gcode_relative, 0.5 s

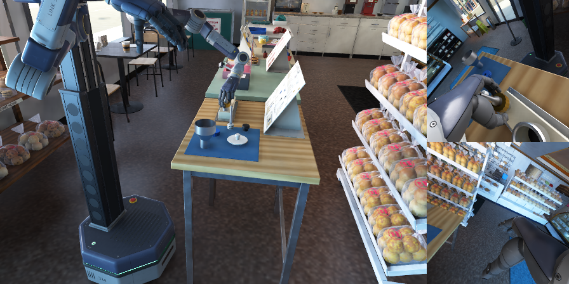R 493 -359 1322, 17 21 -96, 98 8 19, 96, tips 15 -12 123, 21 106 124, 4 106 125, -13 107 122, -28 104 102. L 441 374 904, 0 0 -100, 23 97 0, 50, tips 15 -14 124, 23 -79 125, 6 -79 126, -10 -41 57, -22 -41 52. Base. Camera 849 -998 1460, -28 83 -48, 94 34 2

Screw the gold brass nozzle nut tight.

T1 G91 G1 X-0.5 Y0.7 Z0.4
T2 G91 G1 X0.3 Y0.8 Z0.7 A0.3 B0.2 C54.2 S53.1
T2 M100 (ring) 0.1 0.0 2.7
T2 M100 (little) 0.1 0.6 4.7
